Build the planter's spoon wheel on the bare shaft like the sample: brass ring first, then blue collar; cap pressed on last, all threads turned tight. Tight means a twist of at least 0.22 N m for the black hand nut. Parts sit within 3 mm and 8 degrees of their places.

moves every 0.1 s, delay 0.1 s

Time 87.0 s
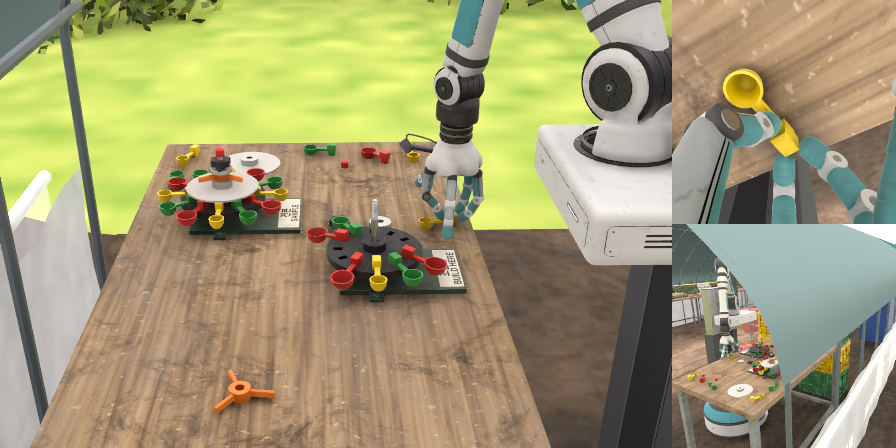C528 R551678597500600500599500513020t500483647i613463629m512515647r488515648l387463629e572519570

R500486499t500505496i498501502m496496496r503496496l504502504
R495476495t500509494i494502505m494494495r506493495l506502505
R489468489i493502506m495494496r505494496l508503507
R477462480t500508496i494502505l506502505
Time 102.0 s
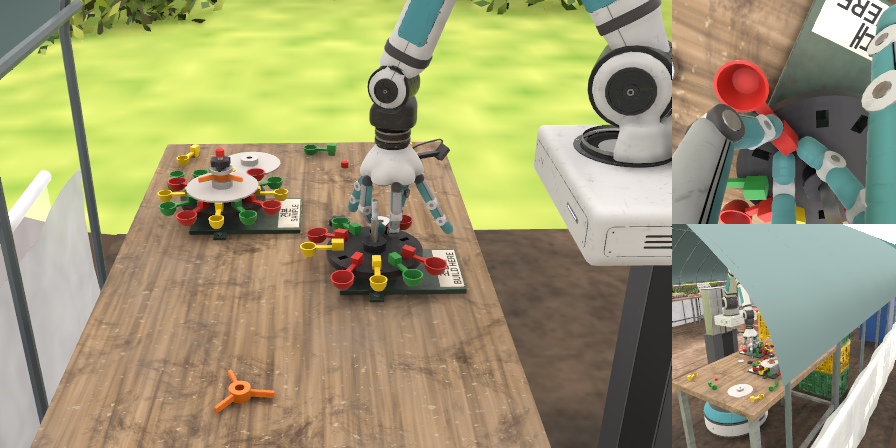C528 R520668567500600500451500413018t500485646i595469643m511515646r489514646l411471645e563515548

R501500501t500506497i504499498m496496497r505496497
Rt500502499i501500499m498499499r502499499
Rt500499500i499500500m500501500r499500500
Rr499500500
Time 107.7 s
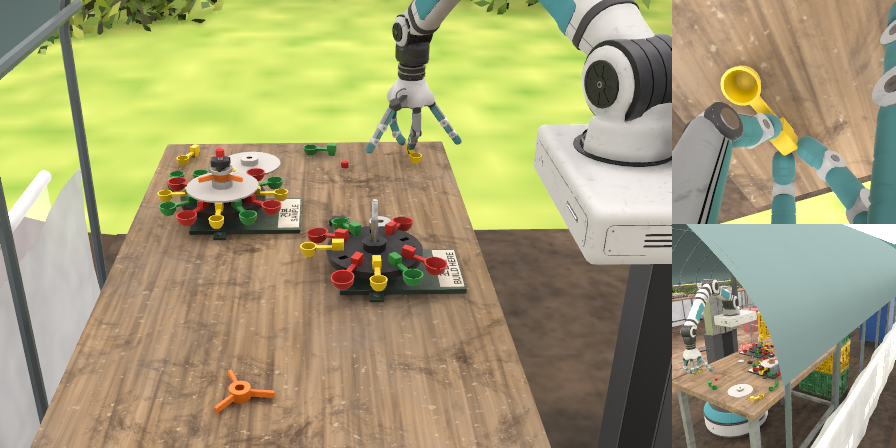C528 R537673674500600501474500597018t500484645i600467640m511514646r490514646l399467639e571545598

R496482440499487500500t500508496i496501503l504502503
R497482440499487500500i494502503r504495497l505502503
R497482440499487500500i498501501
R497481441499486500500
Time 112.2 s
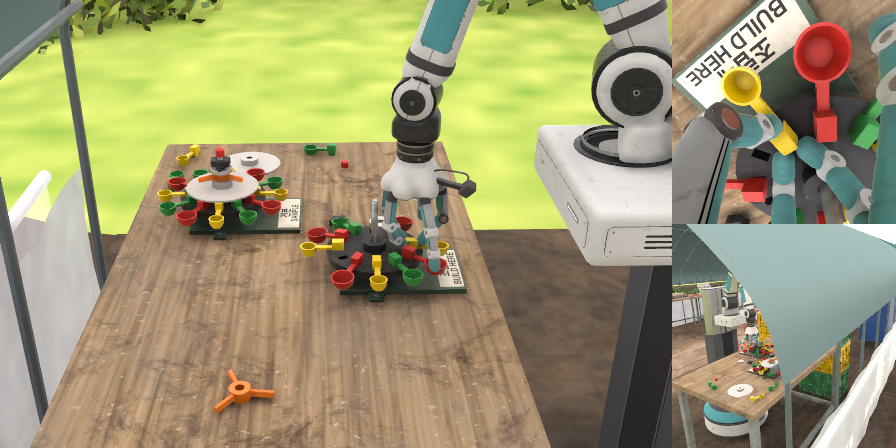C528 R528668553500600500400500499019t500484645i590471645m511514646r490514646l411471645e567512542

Rr499500500
Rt500499500m500501500r499500500
R501500501t500499500m501501500r500501500
R501499501t500497500m502502500r498503500
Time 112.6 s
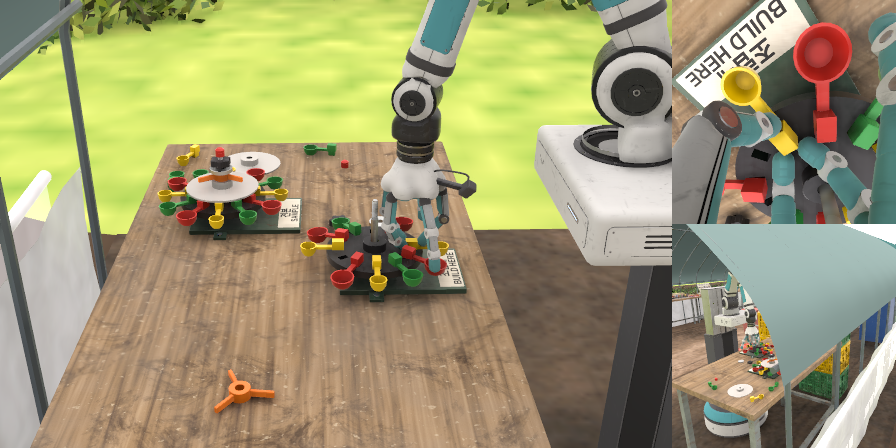C528 R528668553500600500400500499022t500482646i590471645m511516646r488515646l411471645e567512542

R501494501t500491501i508497496m504505500r496506500l492497496
R501488500t500486501i513496492m505507500r495508500l487496493
R501481500t500491500i513496492r496506500l487496492
R500475500t500496500i513496491m503504500l487496491
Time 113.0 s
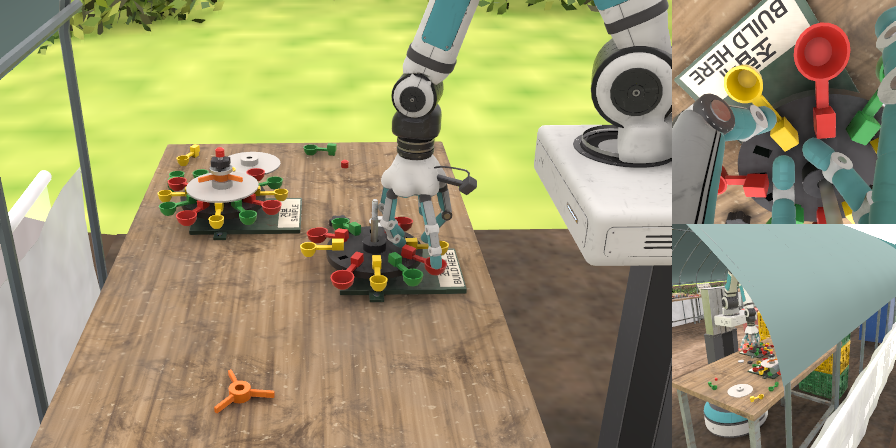C528 R528665553500600500400500499038t500472646i598468640m515521646r485521646l402468640e571510540

R500471501i510496493l489496492
R500470502i509497493r499501500l492497493
R498470507500502500500l495498496
R493471515500504500500
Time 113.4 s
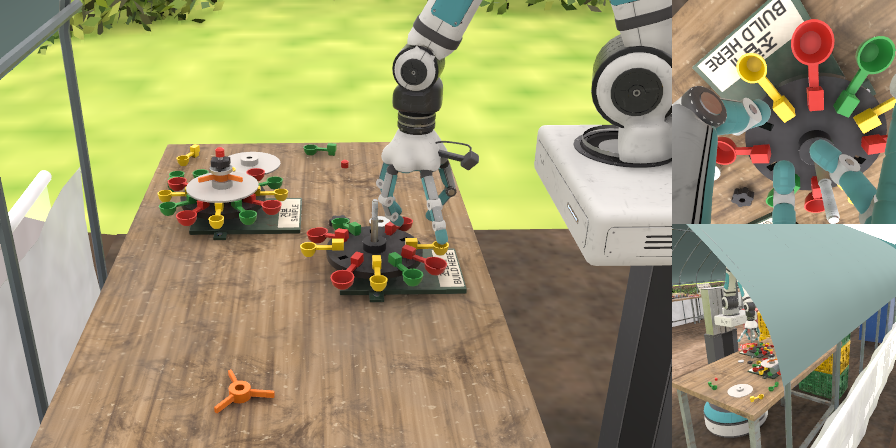C528 R528653554500600500400500499043t500470646i611464631m517524646r483524646l390464631e584506537

R487474527500506499500
R483478535500508499500l499500499
R485485531500507500500i501500499
R489491522500505500500
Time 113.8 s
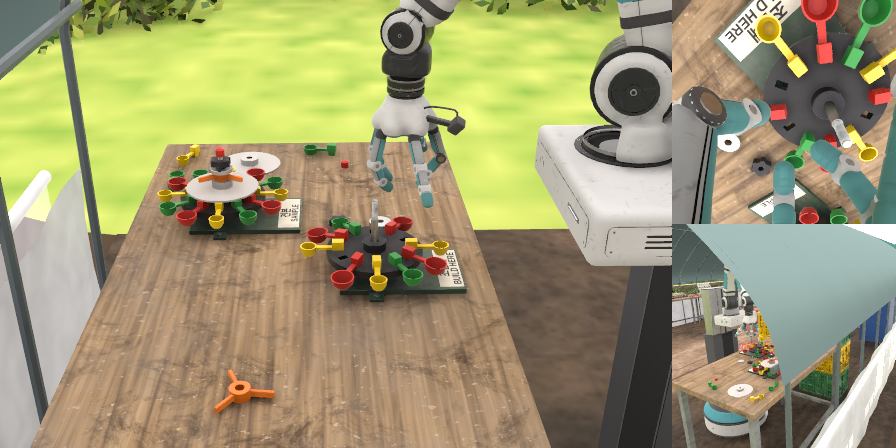C528 R522643565500600500400500509043t500470646i612464630m518524646r482524646l388463629e586506538

R495495511
Ri501499498
Ri502499498
hold
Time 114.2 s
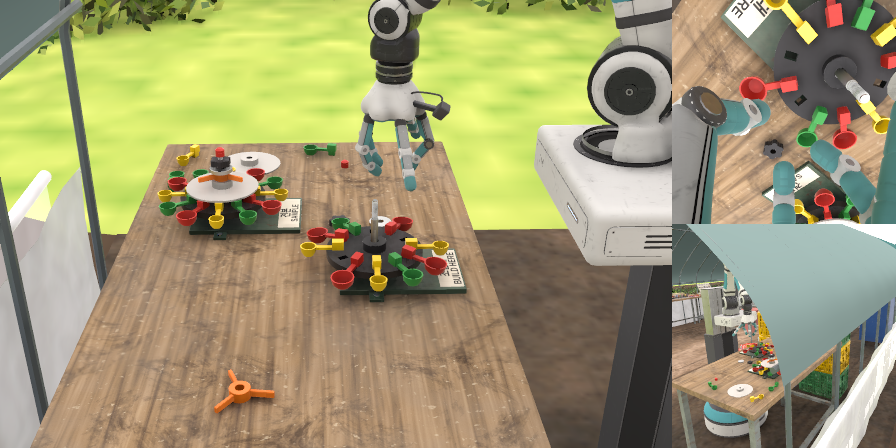C528 R520641569500600500401500512043t500470646i611464631m518524646r482524646l387463629e585506539

Ri503499497
Ri501500499 B501495500
B502486500
Ri501499499 B504475500
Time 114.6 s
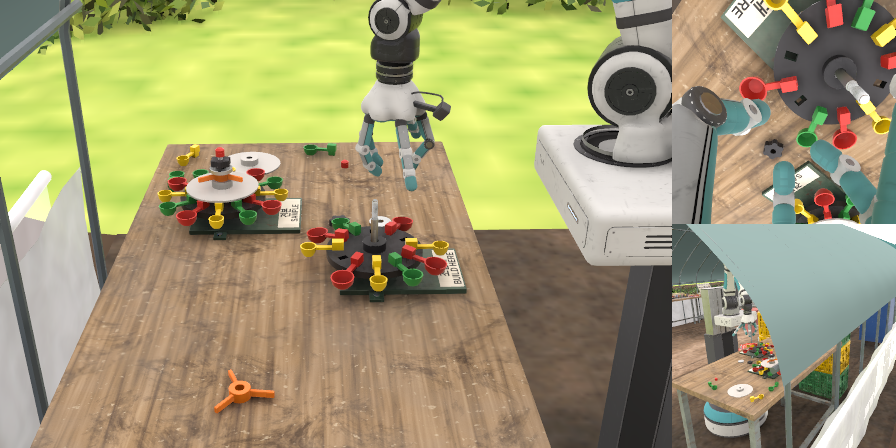C528 R520641570500600500401500512043t500470646i612464630m518524646r482524646l387463629e584506541

Ri502499498 B505465500
B507456500
Ri501500499 B508449500
B509443500
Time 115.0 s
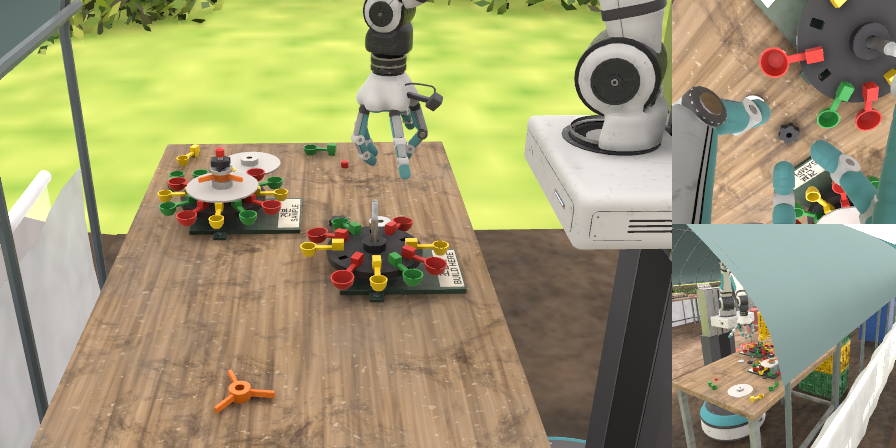C528 R517641586500600500401500512043t500470646i613463629m518524646r482524646l387463629e581506559

B509438500
B510434501
B511432501
B511431500
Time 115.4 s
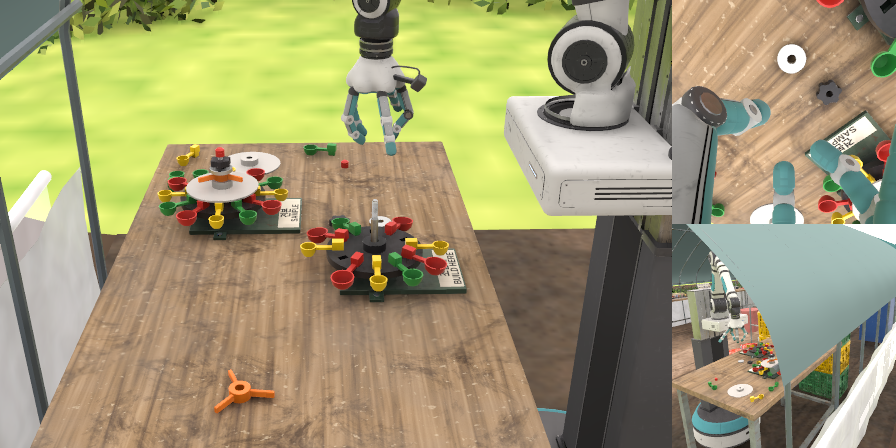C528 R513641613500600500401500512043t500470646i613463629m518524646r482524646l387463629e577506587

B510432500
B510435500
B509440500
B508446500
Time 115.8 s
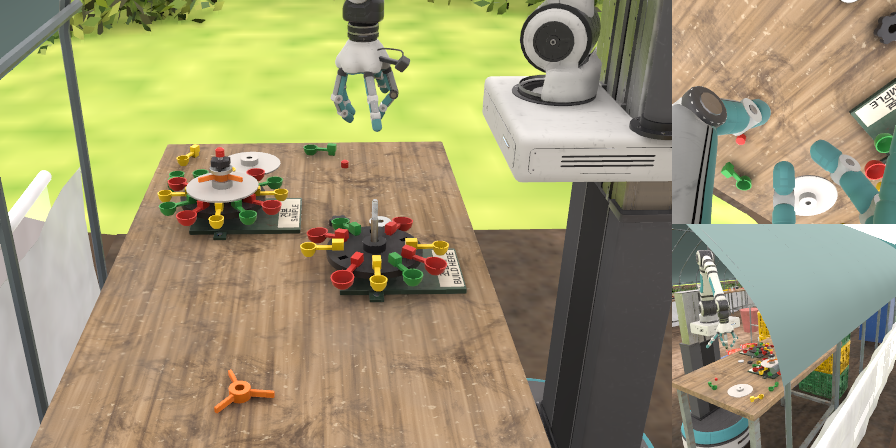C528 R509641642500600500401500512043t500470646i613463629m518524646r482524646l387463629e573506614

B507452500
B506460500
B505469500
B504479500
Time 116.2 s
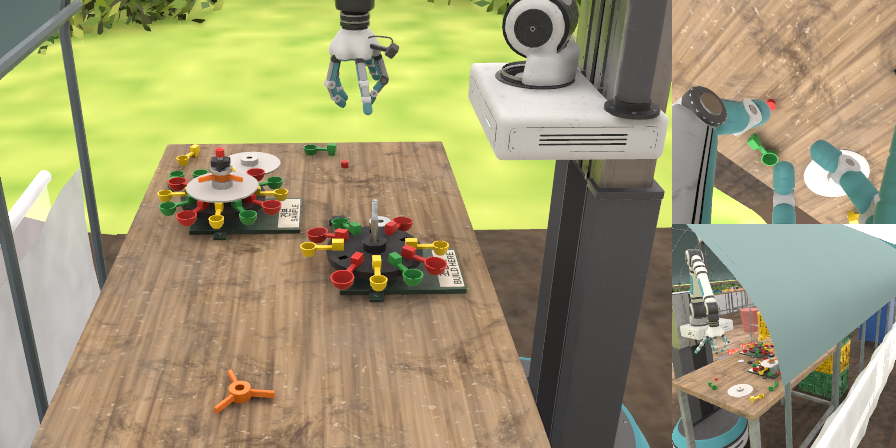C528 R506641661500600500401500512043t500470646i613463629m518524646r482524646l387463629e570506632

B502490500
hold
hold
hold
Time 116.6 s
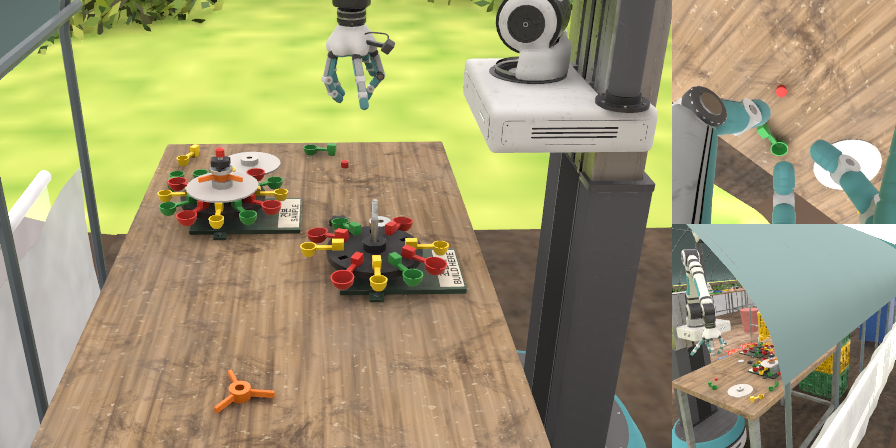C528 R505641664500600500401500512043t500470646i613463629m518524646r482524646l387463629e570506634

hold
R500500502500501500500
R500501502500505500500
R500503503500511500500
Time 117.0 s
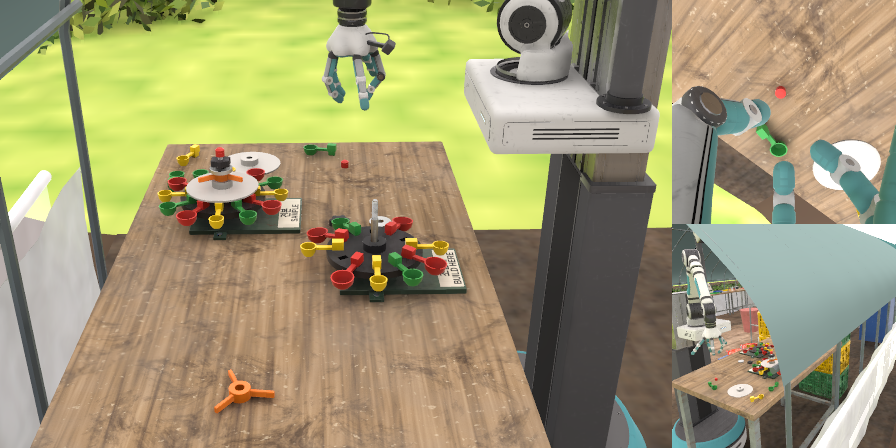C528 R505641665500600500401500513043t500470646i613463629m518524646r482524646l387463629e569506635

R498506505500521500500
R497508508500529500500
R496510509500535500500
R496510510500537501500
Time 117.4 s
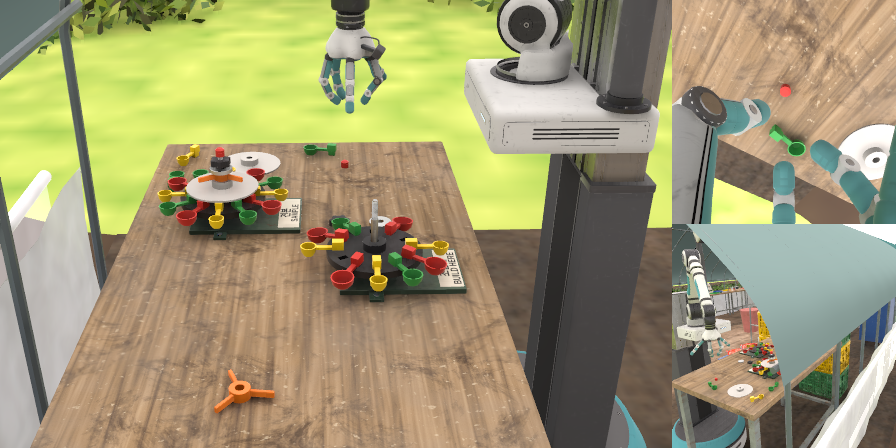C528 R504644667501600500411501545043t500470646i613463629m518524646r482524646l387463629e565507637

R496512510500538500500
R496513510500538500500
R496514510500538500500
R497513510500538501500
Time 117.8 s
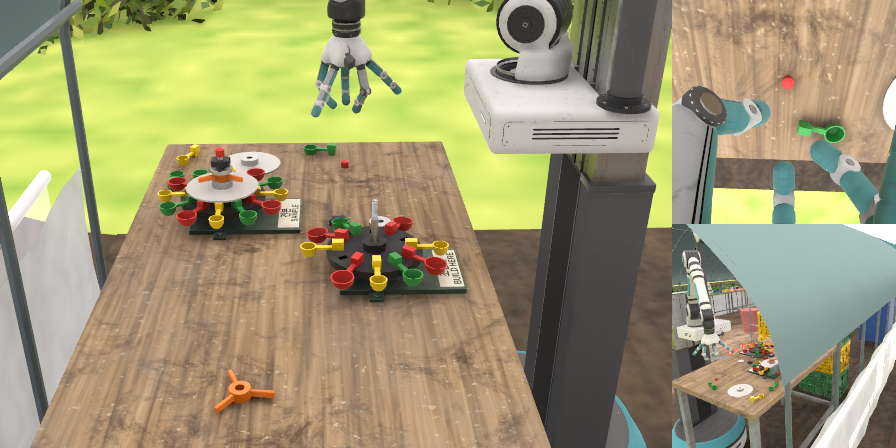C528 R502650671501600499449501586043t500470646i613463629m518524646r482524646l387463629e559510641

R497514509500538501500
R496514509500538500500
R496515510500538500500
R496515510501538500500
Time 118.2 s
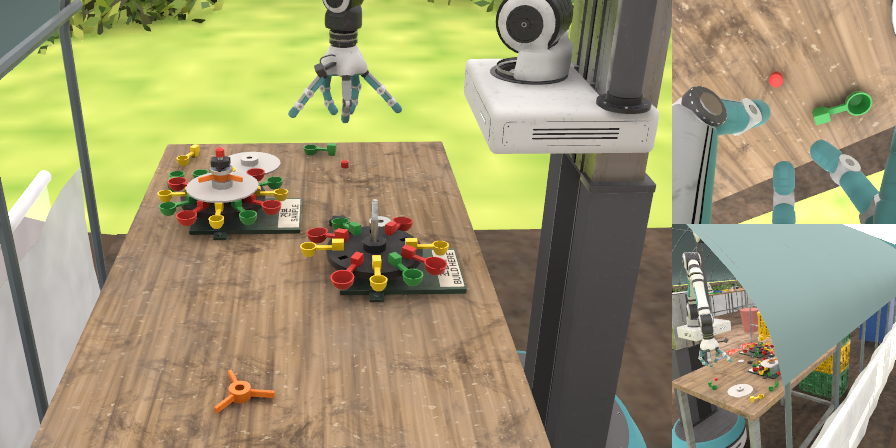C528 R500656675500600499503501600043t500470646i613463629m518524646r482524646l387463629e553513646

R497515510501538500500
R496514510500538500500
R496514509500538500500
R496514509500538500500
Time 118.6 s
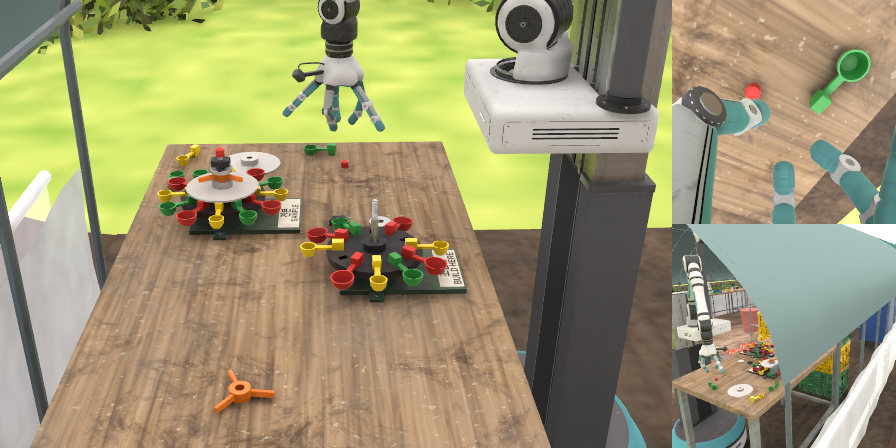C528 R498663679500600499556500583043t500470646i613463629m518524646r482524646l387463629e547517650

R497514509500538501500
R497513510501538501500
R497512510501537500500
R496511509500537500500
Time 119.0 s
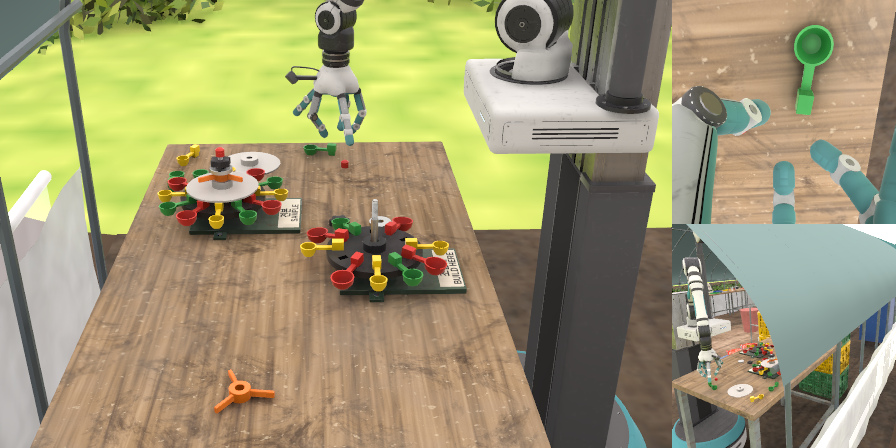C528 R496669684500600500591500541043t500470646i613463629m518524646r482524646l387463629e543521654

R496510508500536500500
R497509508500533500500
R498507506501525501500
R499506504500516501500
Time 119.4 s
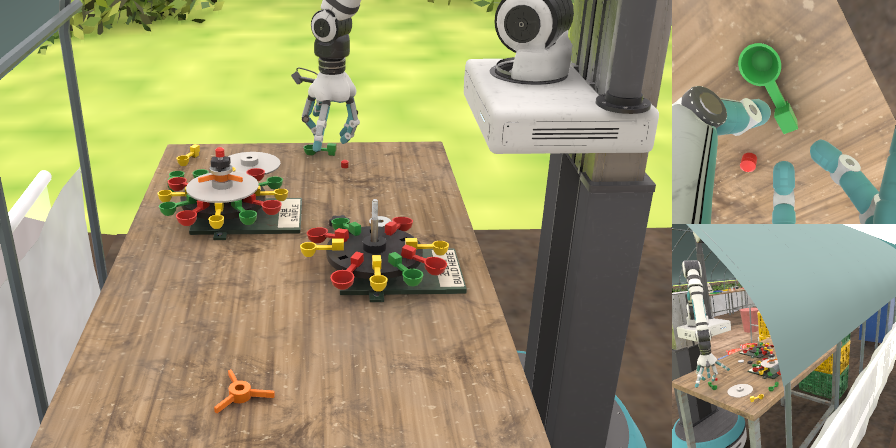C528 R494673687500600500600500492043t500470646i613463629m518524646r482524646l387463629e540525658

R500503501500507500500
hold
R501499500
hold
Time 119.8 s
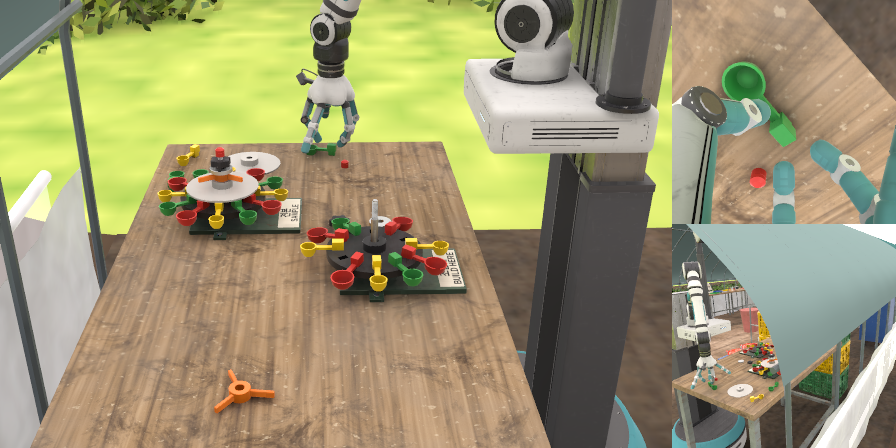C528 R494675688500600500598500482043t500470646i613463629m518524646r482524646l387463629e539526658

Rt500501500m499500500r501499500
R501503499t500504500m497497500r503496500
R502508498500501500500t500508500m495494500r505494500
R501508498t500510500m494491500r506492500
R501505499t500511500m494491500r507491500
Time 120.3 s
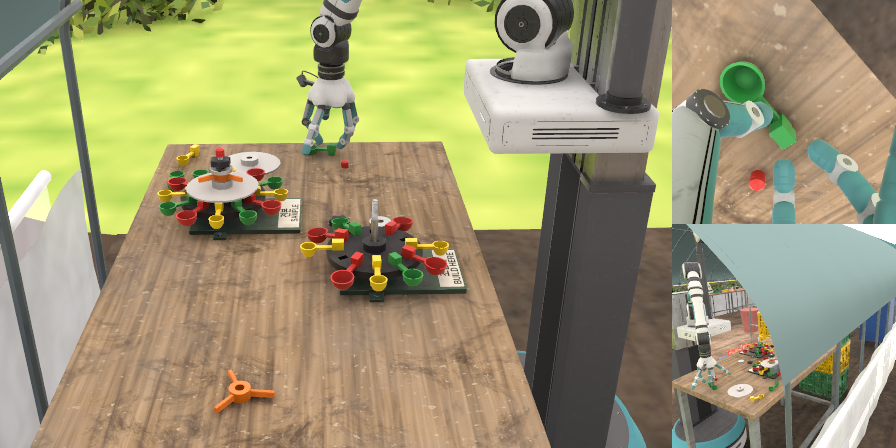C528 R494677687500600500598500481033t500476646i613463629m514520646r486520647l387463629e538527659

Rt500501499m499499499r501498499l501500501
Rt500505498i497501503m497496498r503496498l503501503
R501496499500499500500t500507496i494502505m496494496r504494496l506502505
R501492495500496500500t500509496i494502505m495493496r505493496l506502505
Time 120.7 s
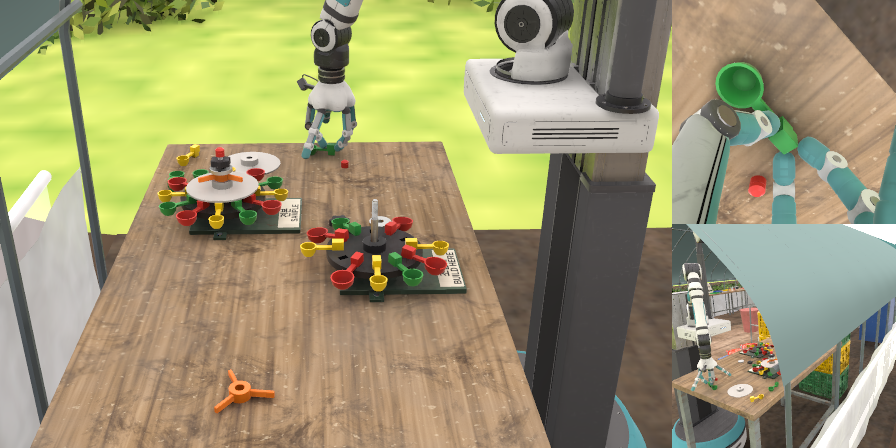C528 R494678687500600500598500482020t500482645i612464630m511515646r489515646l388464630e538527659

R502487485500489500500i494502505m496494497l506502505
R503484474500481500500i494502505l506502505
R504482463500472500500i494502505l506502505
R506481455500466500500i494502504r504495497l506502504
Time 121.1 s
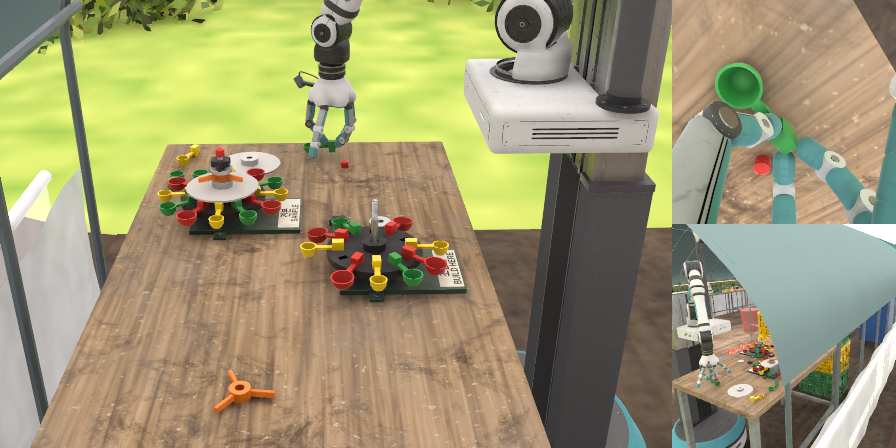C528 R495672679500600500600500502018t500483645i604466637m510514645r490514645l396466637e541522652

R507481452500463500500i494502504l506502504
R507482453499462500500l506502504
R508483453499462500500i495502503l506502504
R508484453499461500500
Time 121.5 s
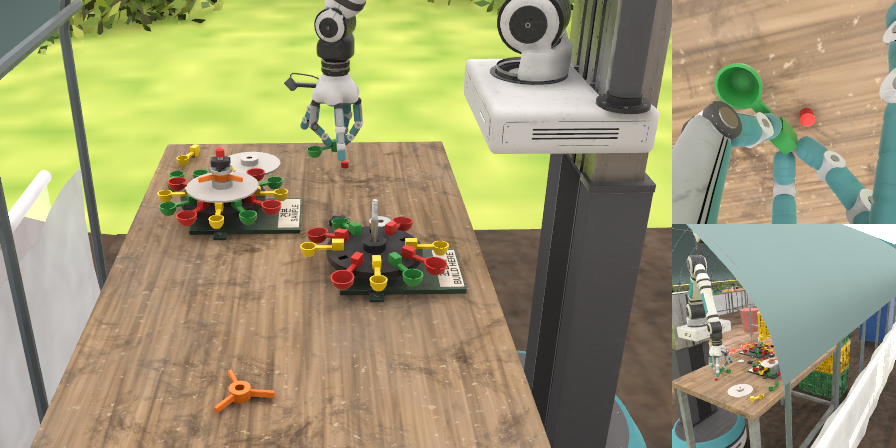C528 R497665659500600500584500554018t500483645i598468641m510514645r490514645l403468641e548514640

R509484454499461500500
R510484454499461500500i497501502l501500500
R510485454499460500500
R511486454499459500500
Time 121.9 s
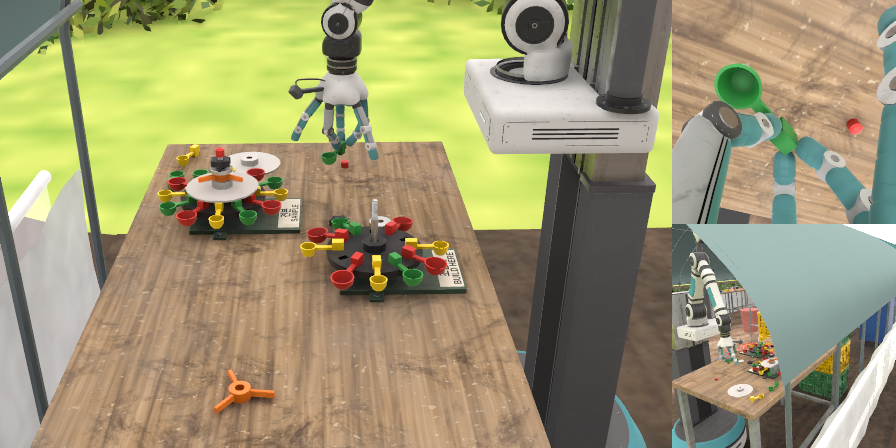C528 R500658639500600500541500591018t500483645i594470643m510514645r490514645l407470644e556510630

R512486455499459500500i499500500l502501501
R512486455499459500500
R513487455499458499500
R513488455499458499500i498500500r503495497l502501501
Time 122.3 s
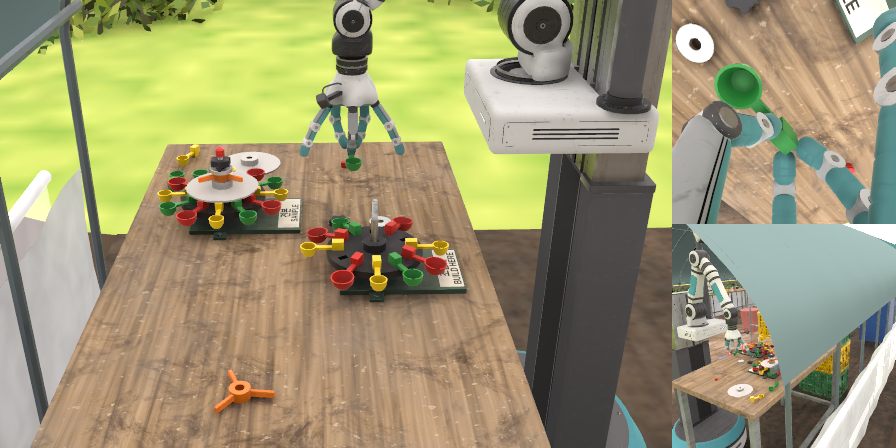C528 R505653620500600500481500598018t500483645i592470644m510514645r490514645l408470644e565507624

R514489455499458500500
R514490455499458500500i497501501l502500501
R515492455499458500500
R515494456499458499500
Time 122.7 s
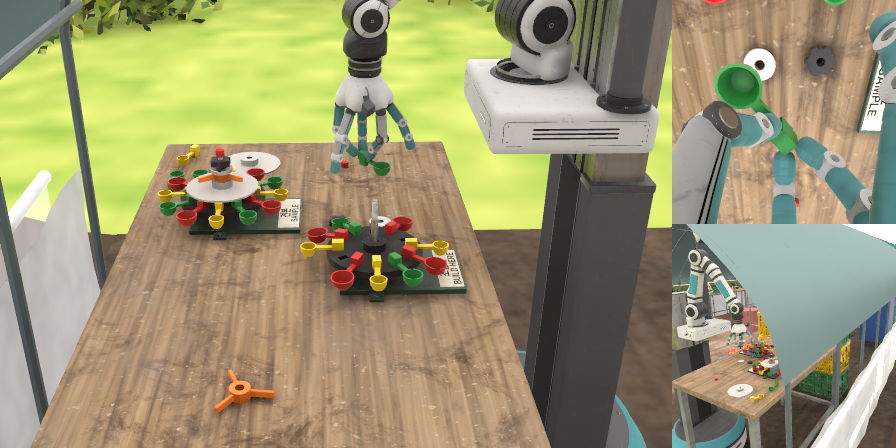C528 R511648600500600500427500568018t500483645i590471644m510514645r490514645l410471645e571506620

R516496456499458499500
R516499456499458500500
R517503456499458500500
R518507457499458499500
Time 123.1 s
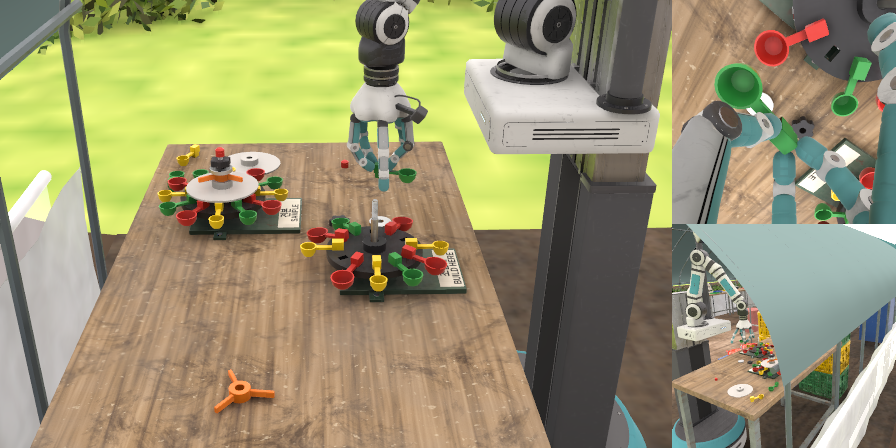C528 R517648581500600501401500513018t500483645i589471645m510514645r490514645l410471645e571506615

R518513459499461499500
R516519462499465500500
R512525471499473500500
R508527482499483500500
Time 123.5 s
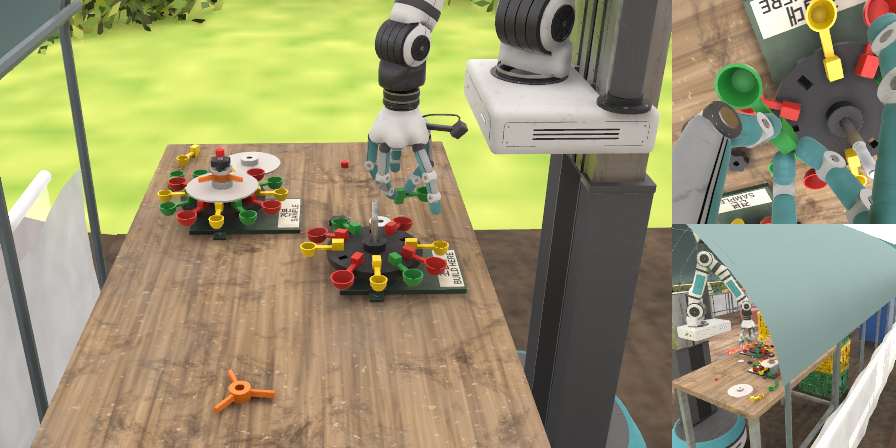C528 R524654564500600501409500459018t500483645i589471645m510514645r490514645l410471645e566509604

R504523493499492500500
R501517499
R500509501
hold
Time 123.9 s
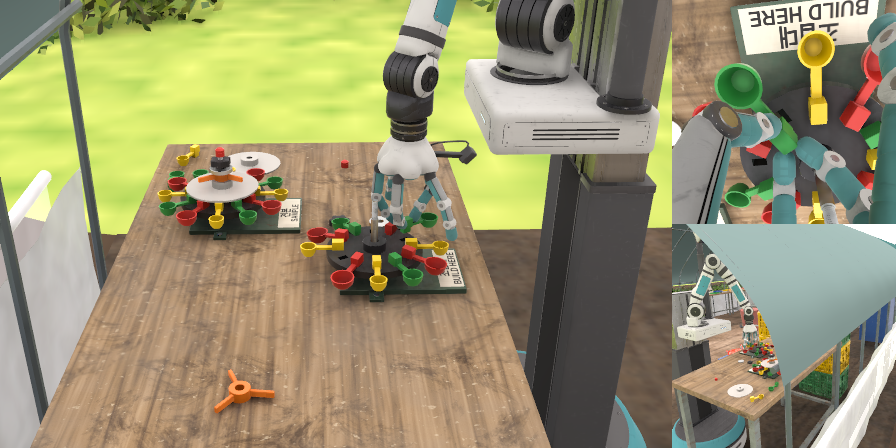C528 R526663561500600500414500449018t500483645i589471645m510514645r490514645l411471645e561513598

R501499501
hold
R501499501500501500500
R500501501500502500500
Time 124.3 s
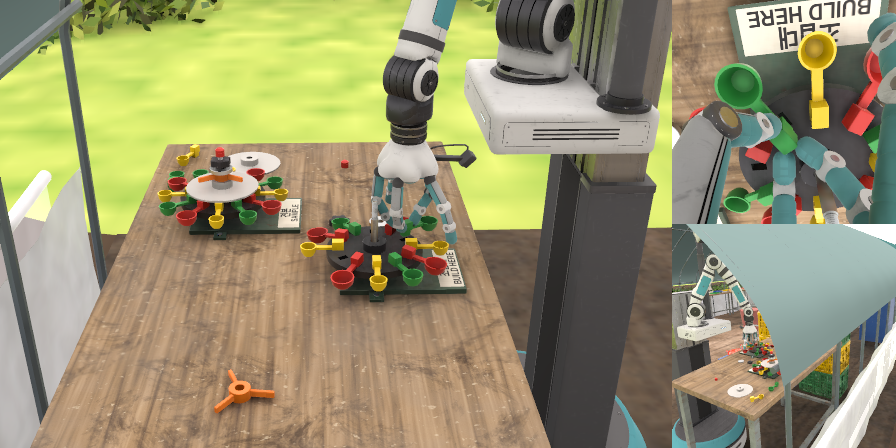C528 R526664561500600500414500449018t500483645i589471645m510514645r490514645l411471645e561513598

R500503501500503500500m495495497r503495498
R500506502500503500500
R500507502
R501508501
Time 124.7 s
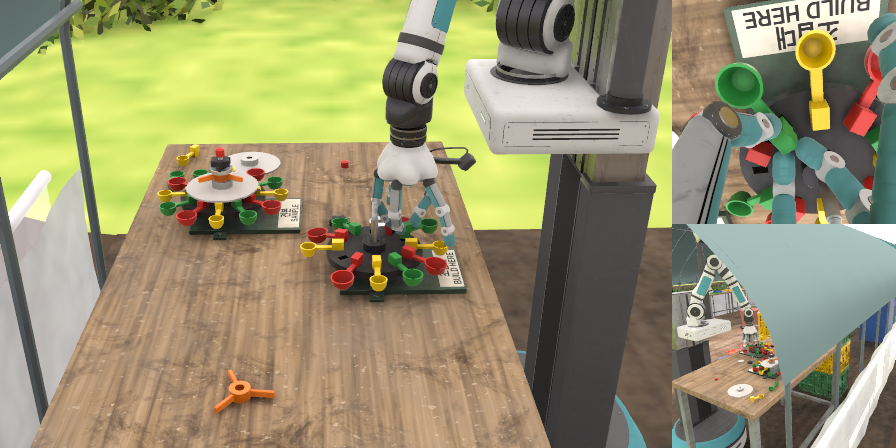C528 R526666561500600500412500453018t500483645i589471645m510514646r490514646l411471645e559514596

R501506501
R501504501
hold
hold
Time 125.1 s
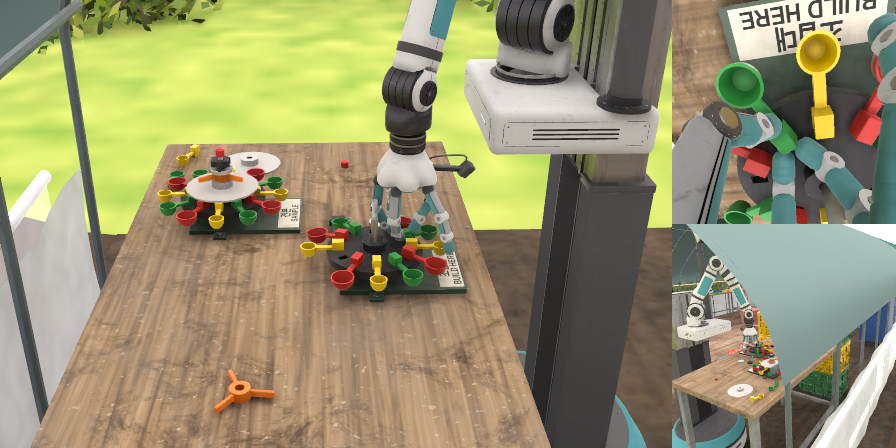C528 R526668561500600500412500453018t500483645i589471645m509514646r490514646l411471645e558515595

hold
Rt500504498m498497498r502497498
R501500501t500499500m500499500r500499500
Rm500501500r500501500
Rt500499500m500501500r499501500
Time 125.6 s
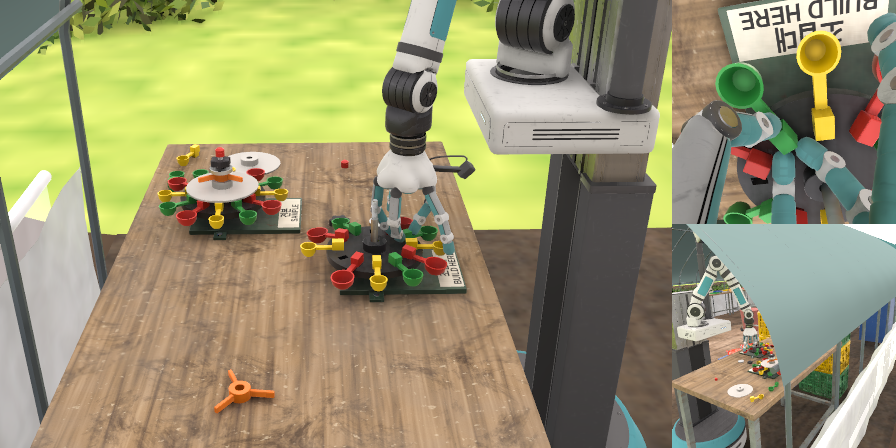C528 R526668561500600500412500453020t500482646i589471645m510515646r489514646l411471645e558515595

Rm501501500
R501498501t500499500m501501500r499501500
R500494501t500494500i502500499m503504500r497504500l498500499
R500489501t500490500i511496494m506507500r495508500l488496493
R501482501t500491501i513496492m506507501r495508501l484495490
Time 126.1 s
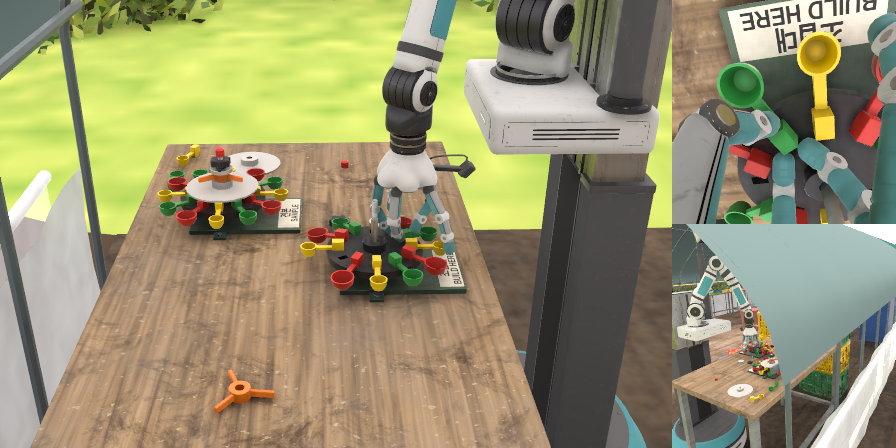C528 R526667561500600500412500453027t500478645i590471644m512518646r487517646l410470645e559514596

R501477501i516495490l484495489
R501473501i514496490l489496491
R499471502t500499500i510497492r499501500l492497493
R495471506500504500500t500499500i506498495m501501500l494498495
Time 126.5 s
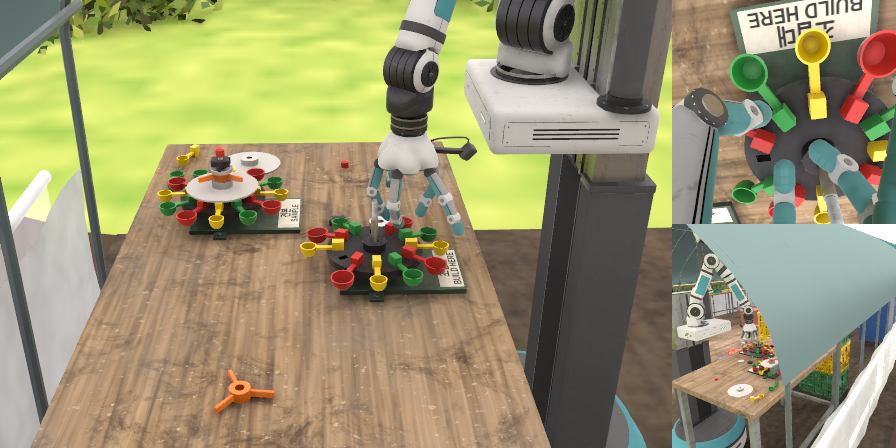C528 R526657561500600500412500453042t500471646i608465633m517523647r483524647l392465633e566509604

R489473513500510500500
R478476525500518500500
R468479536500526500500
R462483543500531500500
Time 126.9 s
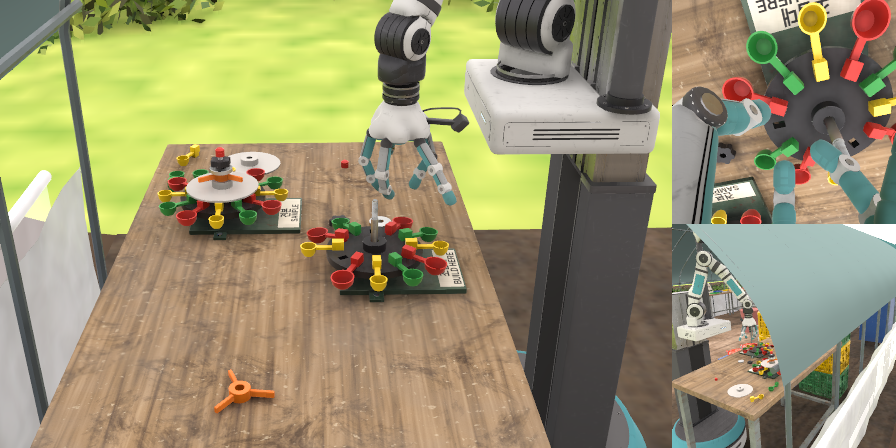C528 R519646569500600500405500470043t500470646i612464629m518524647r483524647l387463629e571506613

R461487545501532500500
R460491546501532500500
R459494546501532500500
R459496547501532500500
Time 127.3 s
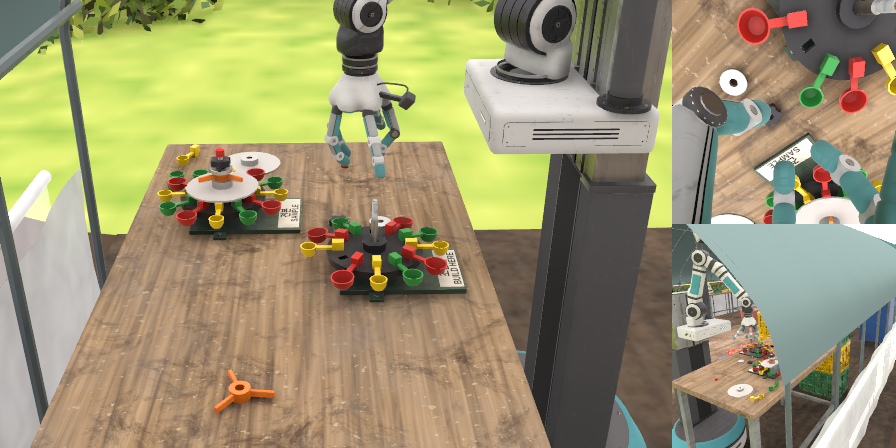C528 R502641587501600499401501517043t500470646i612464630m518524647r483524647l387463629e567507617

R460498547501531501500
R460500547501530501500
R460502547501529500500
R459504546500528500500
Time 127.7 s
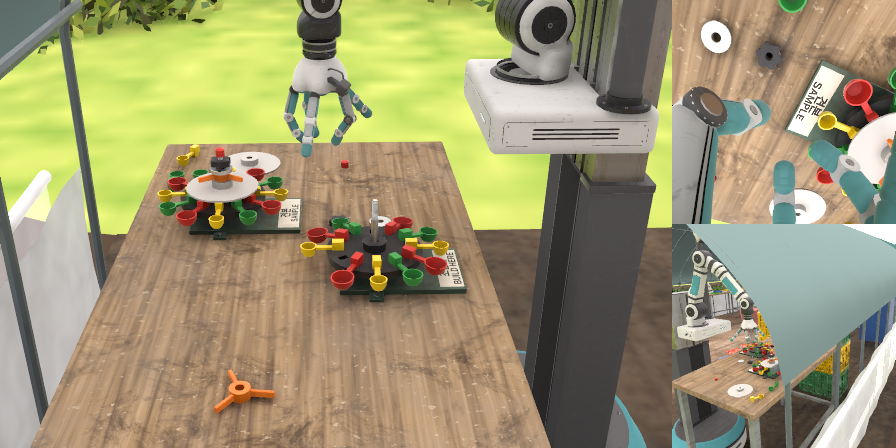C528 R485641607501600499419501558043t500470646i612464630m518524647r483524647l387463629e557509621

R459507546501527501500
R460509547501526501500
R460511546501525501500
R460515546501524501500
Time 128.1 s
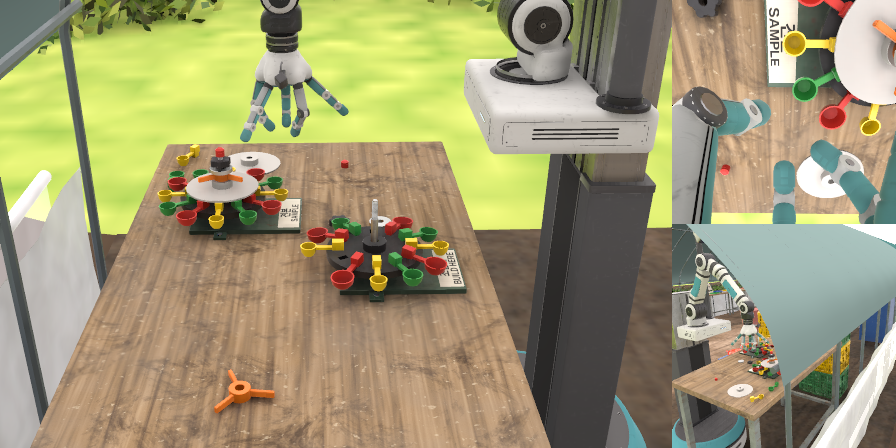C528 R468644626501600499448501585043t500470646i612464630m518524647r483524647l387463629e543516627

R460519546501523501500
R460521546500523501500
R460523546500523501500
R460525546501522501500
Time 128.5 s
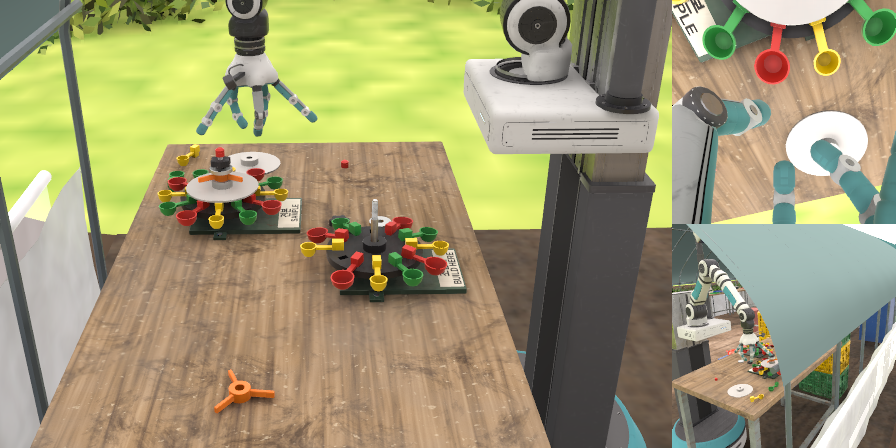C528 R451652646500600499480501598043t500470646i612464630m518524647r483524647l387463629e528528636

R460526545501521501500
R460525545500520501500
R460525545500520501500
R462523544501519500500
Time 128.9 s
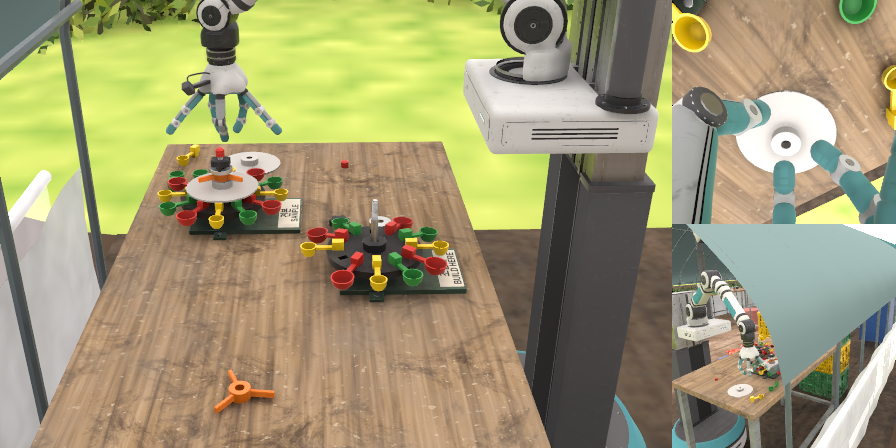C528 R434662665500600499511501599043t500470646i612464630m518524647r483524647l387463629e515546646

R463521541501518500500
R467519536501516501500
R473518530501513501500
R482513519500508501500
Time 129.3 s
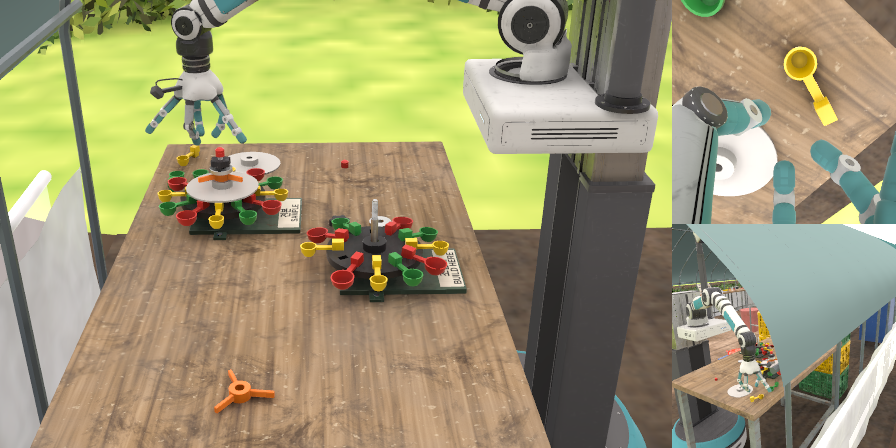C528 R419671683501600499536500593043t500470646i612464630m518524647r483524647l387463629e507570654

R492509509500504501500
R498503503
hold
hold
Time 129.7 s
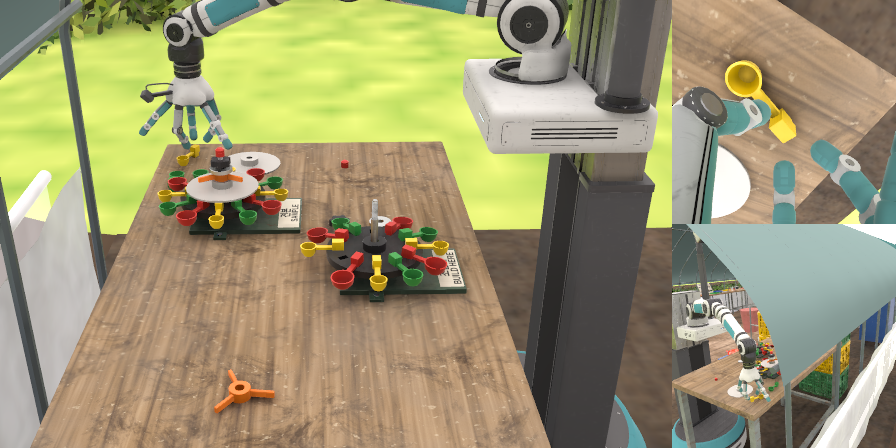C528 R415674687500600499541500591043t500470646i612464630m518524647r483524647l387463629e506577655

hold
hold
R501499499
R501499498
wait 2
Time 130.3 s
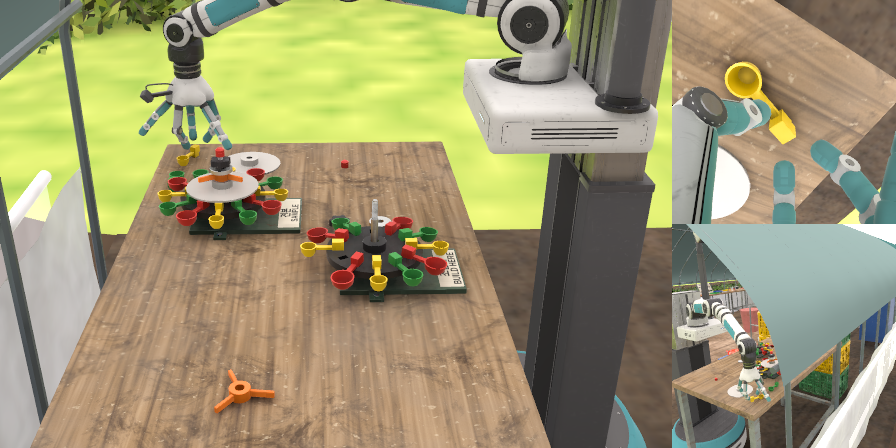C528 R415674686500600500541500591043t500470646i612464630m518524647r483524647l387463629e506576655

hold
R502504500t500502500m498497500r502497500
R502508500t500506500m496495500r504494500
R502508500t500509500m494492500r506492500
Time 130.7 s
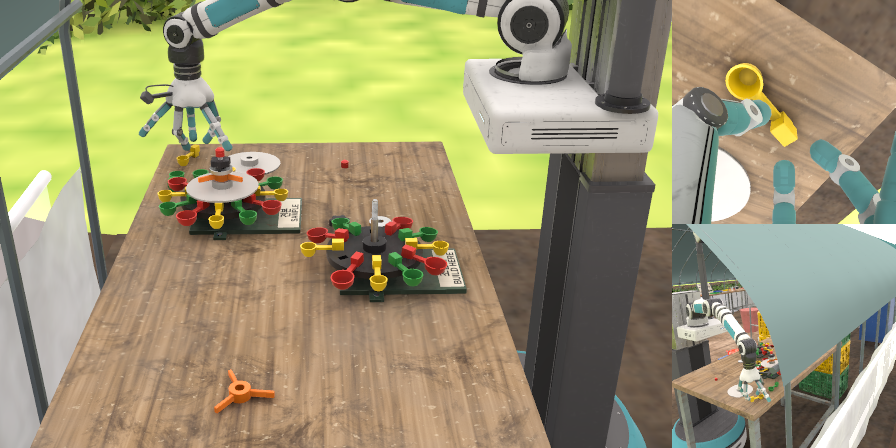C528 R415676686500600499541500591038t500473646i612464630m516522647r484522647l387463629e505577655

R501505500t500511501m494491500r506491500
Rt500510500r503495499
Rt500505500m496495500r504495500
R502496499500499500500t500501499m498498499r502498499
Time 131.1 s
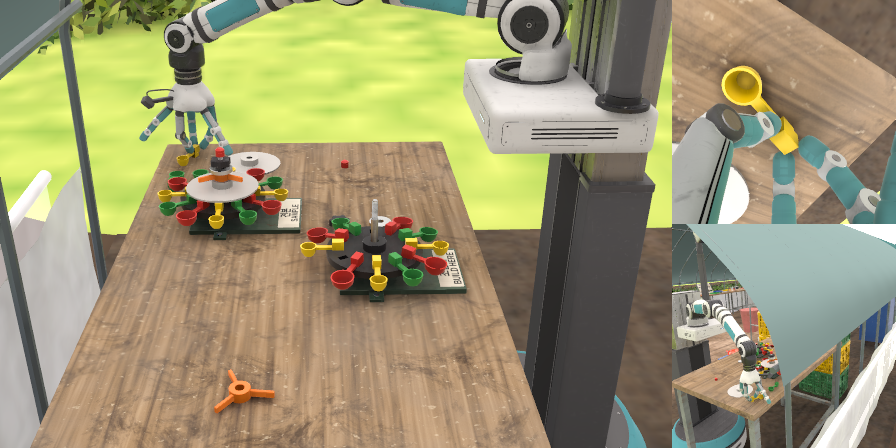C528 R415678686500600499541500591020t500483647i612464630m511515648r489515647l387463629e505578655

R505491495500497500500t500504497i499500501m496496497r504495497l501501501
R512483486500490500500t500508495i494502505m495494495r505493495l504502504
R520477476500483500500t500510495m494493495r506493495l506502505
R528474468500476501500i494502505l506502505
